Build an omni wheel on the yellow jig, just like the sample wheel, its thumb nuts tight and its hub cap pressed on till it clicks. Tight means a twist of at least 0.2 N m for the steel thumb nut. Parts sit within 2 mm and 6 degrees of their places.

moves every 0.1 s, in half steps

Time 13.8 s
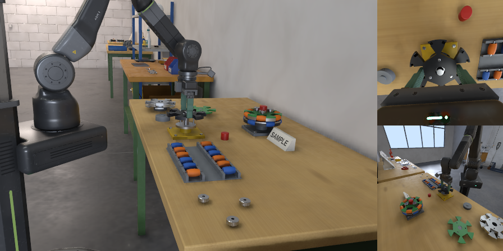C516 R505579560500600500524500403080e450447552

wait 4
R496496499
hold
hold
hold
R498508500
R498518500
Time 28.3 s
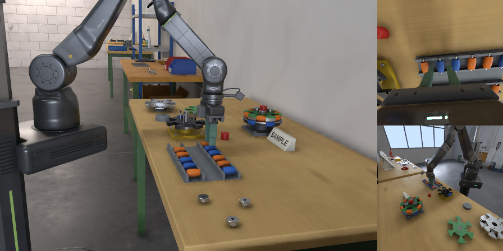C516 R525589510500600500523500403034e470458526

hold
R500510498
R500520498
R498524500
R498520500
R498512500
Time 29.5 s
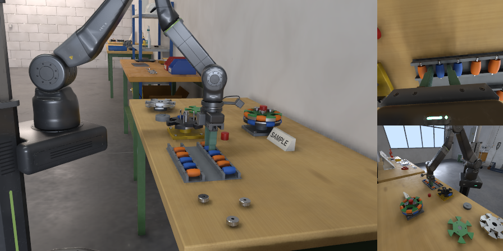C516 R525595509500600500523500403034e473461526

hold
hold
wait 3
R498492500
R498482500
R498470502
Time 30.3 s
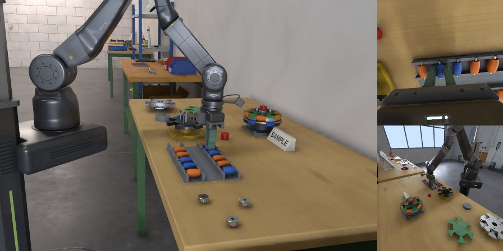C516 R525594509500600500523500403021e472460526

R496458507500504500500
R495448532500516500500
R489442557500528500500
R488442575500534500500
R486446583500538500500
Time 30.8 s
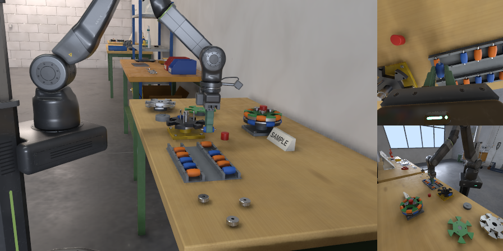C516 R523580520500600499505499400021e463452532

R484454589500540500500
R484458591502542500500
R484464593502542500500
R485468595500542500500
R484478599500542500500
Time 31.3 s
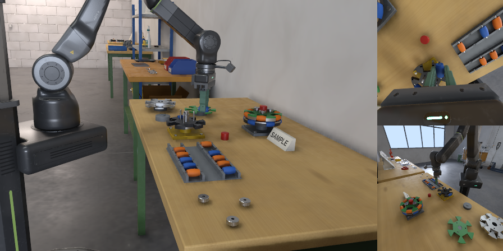C516 R520570545500600499466499406021e453447543

R484490599502542498500
R484510593502540498500
R485530585502538500500
R489546561500532500500
R492554535500526500500
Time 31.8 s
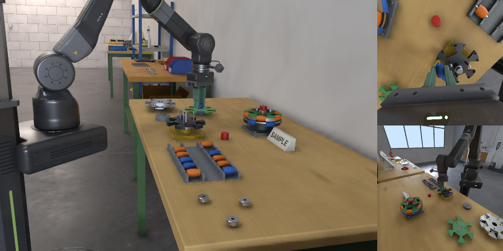C516 R517574569500600499435499424021e453450555

R495546515502520500500
R497532505502512498500
R498514500500506498500
R498502500
R498498500
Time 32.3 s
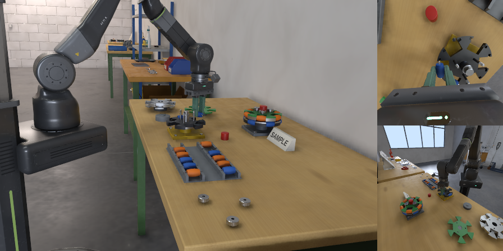C516 R517582571500600500427500431021e457454558

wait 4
R497498497
hold
hold
hold
R498506500
R498514502
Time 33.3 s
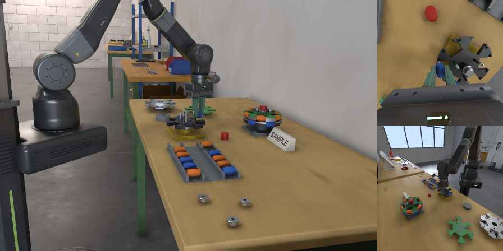C516 R517583571500600500428500431021e457454558

R498516502
R498516500
R498512500
R498508500500500500515
R498506500500500500505
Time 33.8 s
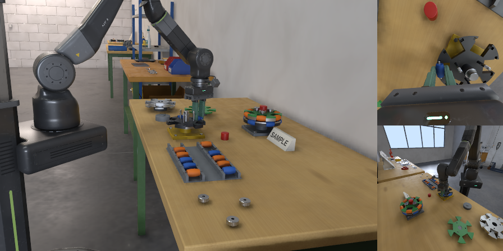C516 R517586571500600500428500431021e459456559

hold
hold
hold
hold
hold
hold
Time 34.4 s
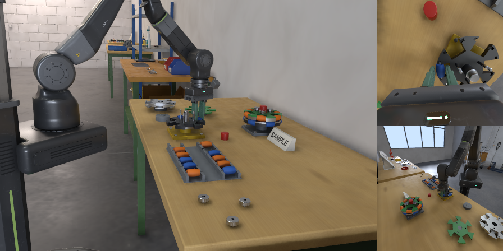C516 R517587571500600500428500431026e460456560

R498492500
R496484499
R496474499
R498468500
R498454500
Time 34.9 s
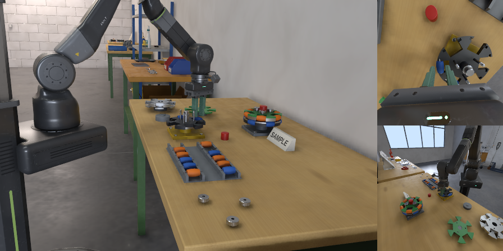C516 R517581571500600500428500431026e457454558

R499444494500498500508
R504442464500486500500
R509452430500472500500
R512472408500464500500
R514492399500462500500
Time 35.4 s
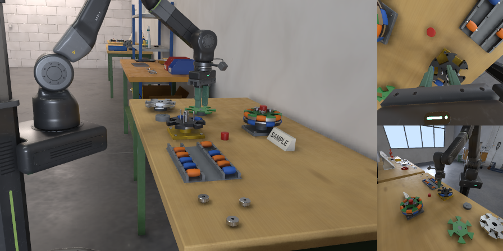C516 R519570555500600500444500417034e452447549

R515504395500460500500
R515508395500458500500
R513512396498458500500
R515518397498458500500
R514522399498458500500
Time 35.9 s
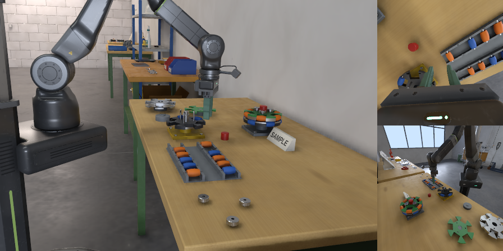C516 R523574526500600500480500402034e458449536

R514526399498458500500
R513532403500458500500
R512536406500460500500
R509540420498466500500
R507542440498474500500
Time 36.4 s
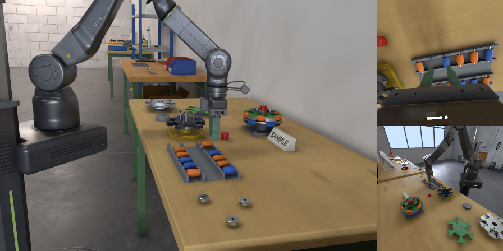C516 R527584502500600500516500401034e467456523

R505538466498482498500
R501528484500488498500
R497514495500494500500
R498504498
hold
hold
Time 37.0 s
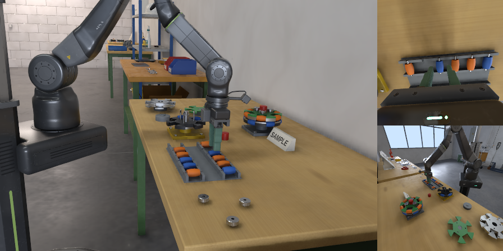C516 R527589498500600500523500403034e472460520

R498510502
R498520502
R498524502
R498520500
R498514500
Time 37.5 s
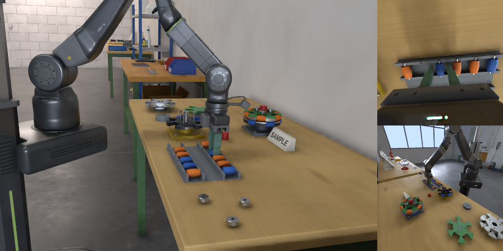C516 R527594498500600500523500403034e474462520

R498506500
hold
hold
R498500502500498500482
hold
hold
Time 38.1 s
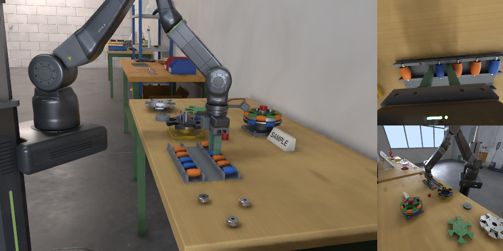C516 R527595499500600500524500403024e475463520

R498498500
hold
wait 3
R498492500
R498482500
R498468502
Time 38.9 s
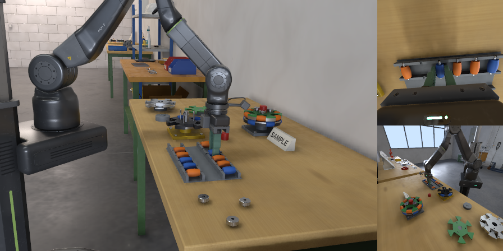C516 R527594498500600500524500403021e474462520

R495458505500496500500
R485446523500486500500
R472438545500476500500
R461442565500470500500
R455452576500466500500
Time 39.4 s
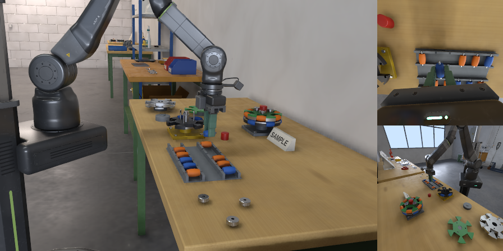C516 R522580507500600500539500408021e463452525

R452460579500466500500
R449466581500464500500
R448472585500464500500
R448476587500464502500
R448482587502462502500
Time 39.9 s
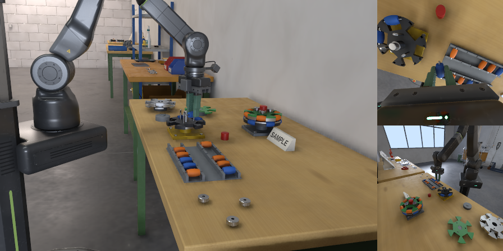C516 R509571530500600499567499426021e448443536

R448488587502462500500
R446494586502464500500
R446502586500464500500
R449514583500466500500
R452526578502468500500
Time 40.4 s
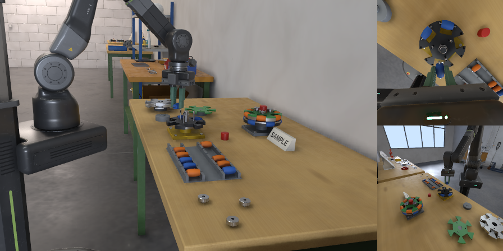C516 R496571554500600499589499453021e438440546

R462538561502472500500
R474544541502478500500
R487540522502484500500
R494532509500490500500
R496518501500494500500
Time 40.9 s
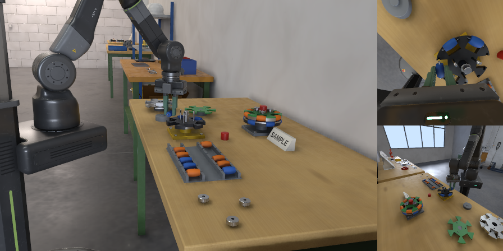C516 R490581564500600500596500471021e442444554

hold
hold
hold
R498506500500502500500
R498514500
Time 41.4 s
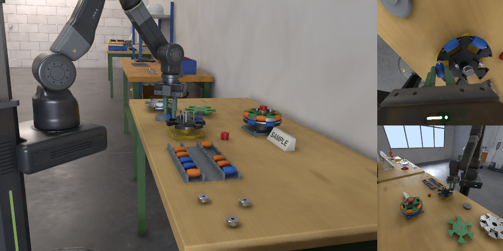C516 R490583564500600500596500472021e443444555

R498518500
R498516500
R498512500
R498508500500500500514
R498504500500500500505
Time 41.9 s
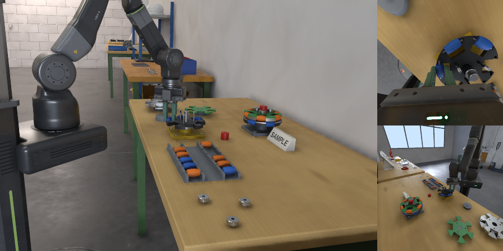C516 R489587564500600500596500472021e446447557

hold
R498500500
hold
hold
hold
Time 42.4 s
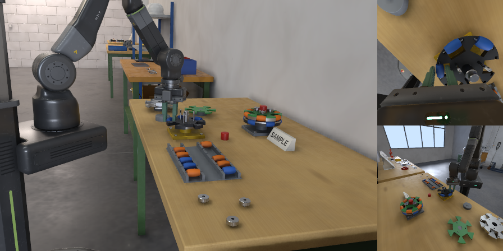C516 R490587564500600500596500471026e447447557

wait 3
R498492500
R498484500
R498476500
R498472498500502500508
R502466480500508500500
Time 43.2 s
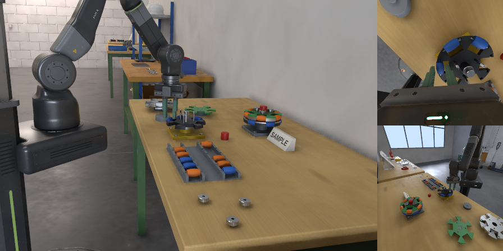C516 R490583564500600500596500471026e443444555

R508466457500516498500
R512472429500526498500
R516482407500532500500
R521490396500536500500
R521496394500538500500
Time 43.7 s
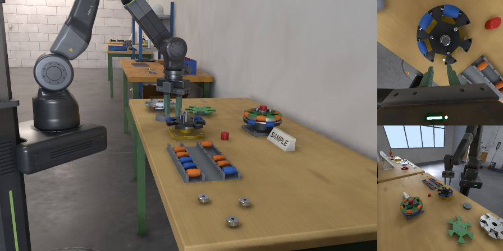C516 R493577544500600500586500448034e442441543

R521500396498538500500
R521504396498538500500
R519508394498540500500
R519510394498540500500
R521512396498538500500
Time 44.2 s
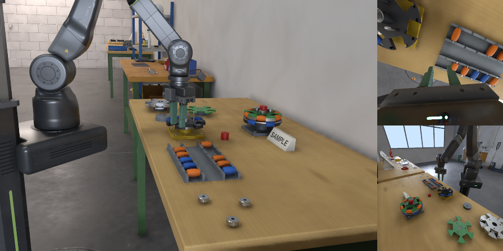C516 R499578515500600500561500421034e449443529

R521516396500538500500
R520520398500538500500
R520524402498536500500
R517526416498530500500
R513528431498524500500
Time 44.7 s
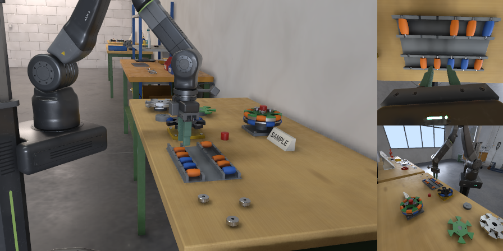C516 R504584488500600501532501405034e458449514

R508528457498518500500
R503526478498512500500
R500514492
hold
R500498500
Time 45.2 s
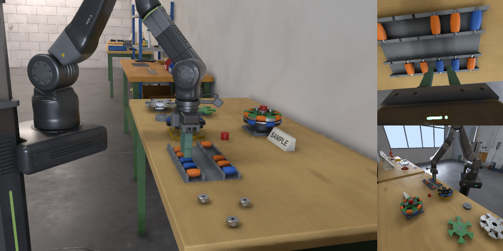C516 R505589482500600500523500403034e462453510

hold
hold
hold
R500500502
R499500504
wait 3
R498510500
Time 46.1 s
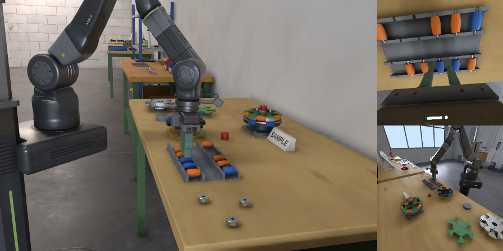C516 R506589482500600500523500403034e462453510

R498520500500498500500
R498524500
R500520500
R500512500
R498506502
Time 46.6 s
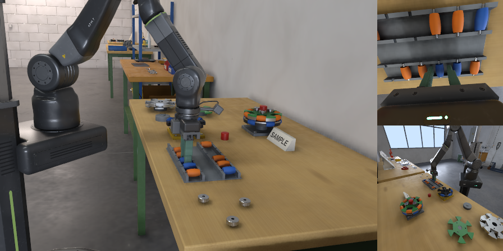C516 R506594482500600500524500403034e466457509

R498502502
hold
R500500502500500500482
hold
hold
R498498500
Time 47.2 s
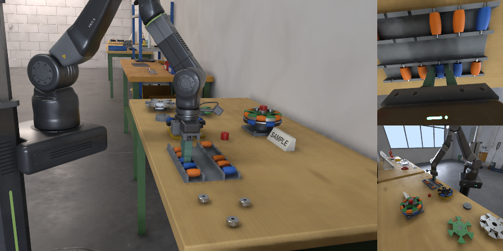C516 R506595482500600500524500403021e466457509

hold
hold
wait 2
R498492502
R498484502
R500470502
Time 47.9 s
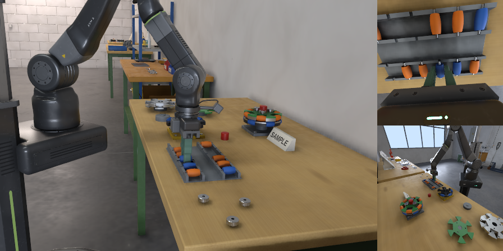C516 R506593482500600500524500403021e465456509

R500460510500496500500
R506456538500484500500
R511460570500472500500
R517466592500464500500
R517472598500460500500
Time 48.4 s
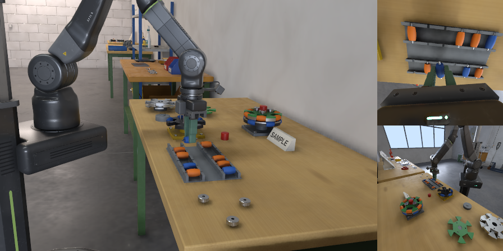C516 R509582498500600499545499411021e459450519

R517478600500460500500
R517480600502458500500
R517484600502458500500
R516486602502458500500
R518488602500458500500
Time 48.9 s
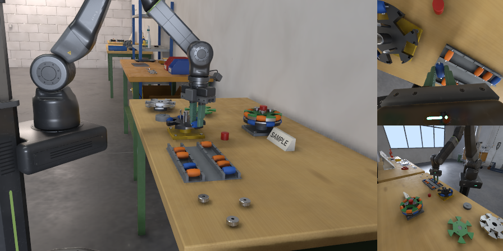C516 R514578525500600500576500435021e456448533

R519490600500458498500
R517496600502460498500
R516500596502464500500
R514508583500468500500
R512514568500474500500
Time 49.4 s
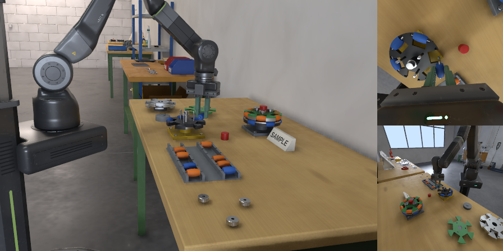C516 R520579550500600499593500464021e457450546

R507518544502482500500
R501518523502488498500
R500512508
hold
R498498502500500500500
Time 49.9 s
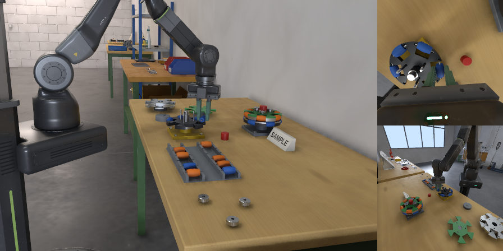C516 R521582555500600500596500471021e460453550

hold
hold
R496504499
R498512500
R498516502
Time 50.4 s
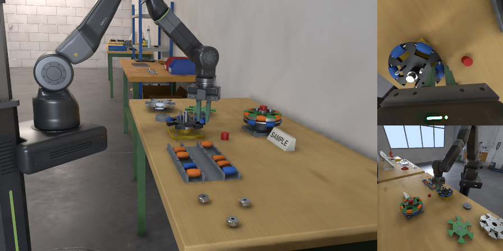C516 R521584555500600500596500472021e461454551

R498516502
R496514499
R496508499500498500515
R498504500500498500505
hold
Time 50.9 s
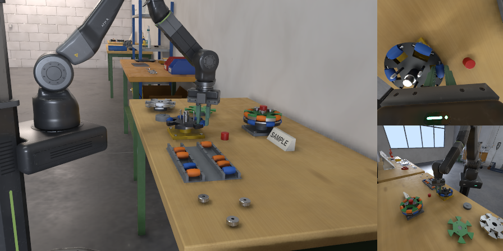C516 R520587555500600500596500472021e463456551

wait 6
R496498499
hold
R496498499
hold
hold
R496490499
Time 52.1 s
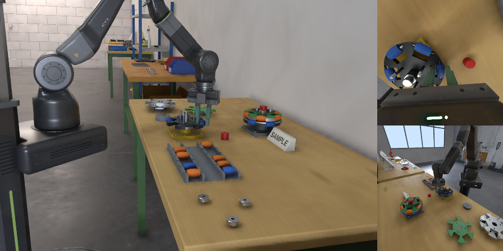C516 R520587555500600500596500472026e463456551

R496482499
R498476500
R497472497500502500508
R495466478500510500500
R491464457500518500500
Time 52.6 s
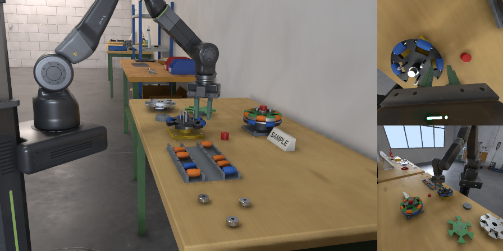C516 R520580552500600500595500468034e459452549

R487472428500524500500
R484482404500530500500
R484490394500536500500
R483494394498538500500
R483500394498538500500
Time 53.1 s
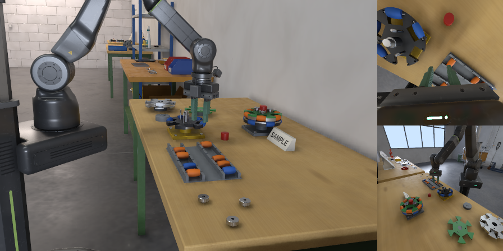C516 R516576526500600500580500440034e456448536

R483504392500538500500
R485506392500538500500
R483508394498540500500
R483512394498540500500
R484516394498538500500
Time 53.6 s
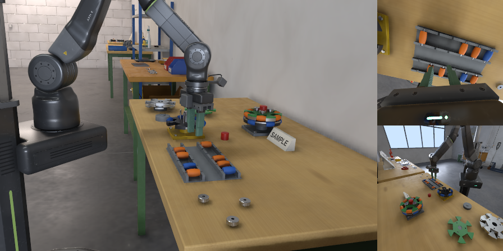C516 R512579496500600500553500415034e457448521

R484520396498536500500
R485522400498534500500
R486526413500530500500
R488528432500524500500
R493528456498518500500
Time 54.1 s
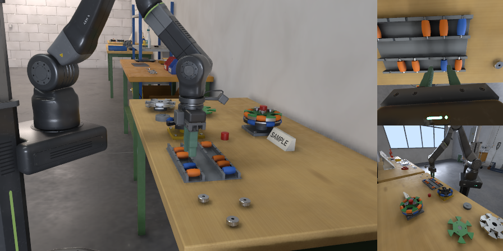C516 R508586473500600501527501404034e461453506

R495524476498512500500
R498514491
hold
hold
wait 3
R499500504
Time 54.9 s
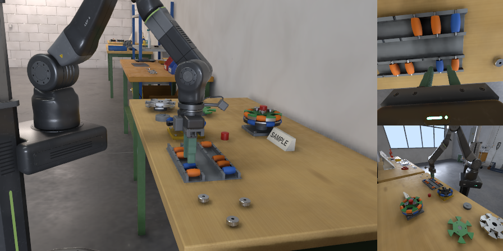C516 R508589471500600500524500403034e463456504

hold
hold
hold
R500510500500502500500
R500522500
R500524500
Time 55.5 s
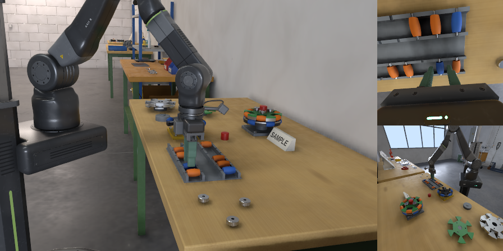C516 R508592471500600500523500403034e465457503

R500520502
R498512502
R498508502
hold
hold
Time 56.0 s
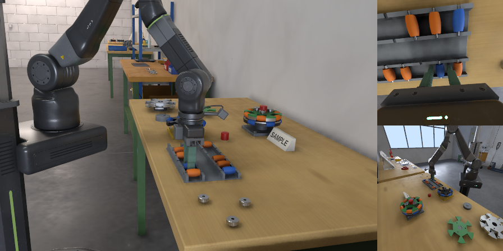C516 R508595471500600500523500403034e467459503

R500498500500500500482
hold
hold
hold
hold
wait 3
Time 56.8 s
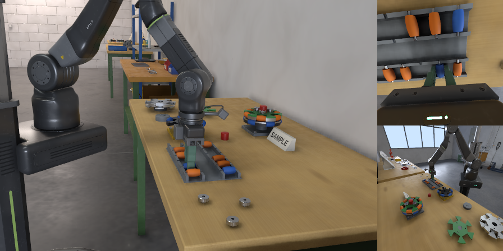C516 R508595471500600500523500403021e467459503

R498492502
R498484502
R497468503500502500500
R498456510500506500500
R491450539500518500500
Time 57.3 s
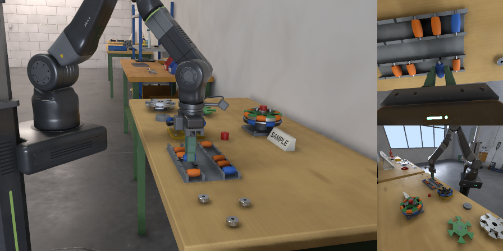C516 R508587473500600500519500402021e463455504

R484452572500528500500
R479460594500534500500
R478470602500538500500
R479478606500540500500
R479482606502540500500
